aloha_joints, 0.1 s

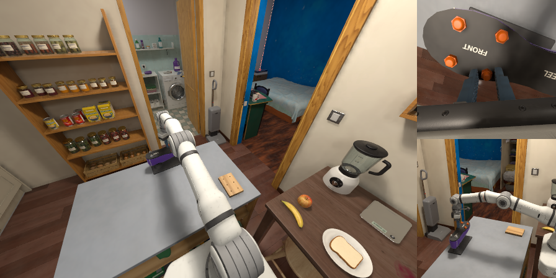R joints -1 69 35 0 77 154, 814 17 151, -1 1 -100, -45 89 1, 25. Torso joints 606. Base. Camera 1 111 791, 71 -36 -61, -45 -89 0
[-0.020, 1.199, 0.613, 0.007, 1.336, 2.689, 0.23, 0.606, 0.000, 0.000, 0.000]

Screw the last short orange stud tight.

[-0.021, 1.205, 0.601, 0.003, 1.343, 2.180, 0.23, 0.606, 0.000, 0.000, 0.000]
